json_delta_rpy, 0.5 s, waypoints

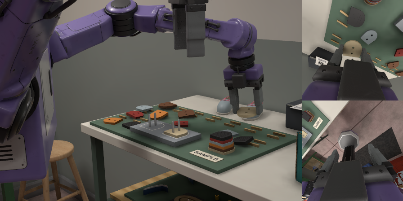R 393 -160 1178, 0 0 -100, 0 -100 0, 94. L 641 210 948, 16 9 -98, -77 63 -7, 55. Camera 219 -910 1274, 13 96 -24, 99 -15 -4

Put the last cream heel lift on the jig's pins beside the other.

{"right": {"position": {"x": 0.1, "y": 0.4, "z": 0.0}}, "left": {"position": {"x": -91.9, "y": 40.5, "z": 2.0}, "rotation": {"roll": -8.1, "pitch": 3.6, "yaw": 57.7}, "grip": 0.48}}
